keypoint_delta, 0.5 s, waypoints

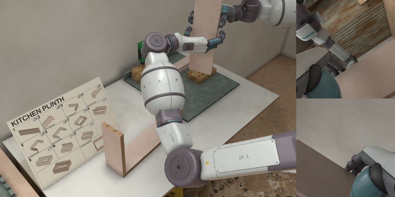R 230 561 1163, -46 1 -89, -89 0 46, 93, tips 21 0 154, 32 114 155, 8 114 154. L 225 609 1146, 45 0 89, -89 -2 45, 111, tips 21 8 153, 30 -123 154, 6 -123 155. Base. Camera 1078, 0 63 77, 100 0 0

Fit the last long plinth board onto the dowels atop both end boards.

R500499500486499506512499493t503544497i499479500m501477497 L500500500511500494490499505t500493500i500506500m500504500 B500500500
